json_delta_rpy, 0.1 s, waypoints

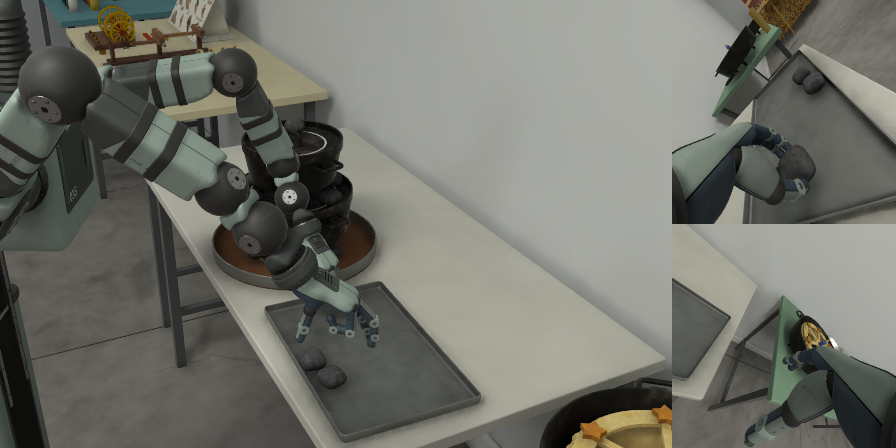R 572 -298 1024, 0 -1 -100, 100 0 0, 81, tips 12 -10 103, 20 89 105, 5 89 105, -9 34 56. L 526 170 800, 0 0 -100, -68 74 0, 37, tips 13 -13 104, 20 -63 105, 5 -63 105, -8 -34 50. Base. Camera 594 -1208 1675, -2 89 -46, 100 2 0

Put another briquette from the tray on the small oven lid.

{"right": {"position": {"x": -1.0, "y": -0.5, "z": 0.5}, "rotation": {"roll": 0.1, "pitch": 0.1, "yaw": 0.5}, "thumb": {"thumb_x": 0.0, "thumb_y": -0.2, "thumb_z": 0.1}, "index": {"index_x": 0.0, "index_y": 1.1, "index_z": -0.4}, "middle": {"middle_x": -0.1, "middle_y": 0.2, "middle_z": 0.0}, "ring": {"ring_x": 0.0, "ring_y": 0.0, "ring_z": -0.6}}, "left": {"position": {"x": 0.1, "y": 8.8, "z": 72.2}, "rotation": {"roll": 0.0, "pitch": -0.1, "yaw": 0.6}, "grip": 0.28, "thumb": {"thumb_x": 1.1, "thumb_y": -16.0, "thumb_z": -3.0}, "index": {"index_x": -1.0, "index_y": 8.1, "index_z": -0.9}, "middle": {"middle_x": 0.1, "middle_y": 9.1, "middle_z": -1.5}, "ring": {"ring_x": 0.0, "ring_y": -1.0, "ring_z": -2.8}}, "base": {"forward": -0.2, "left": -0.2, "turn_left": 0.0}}
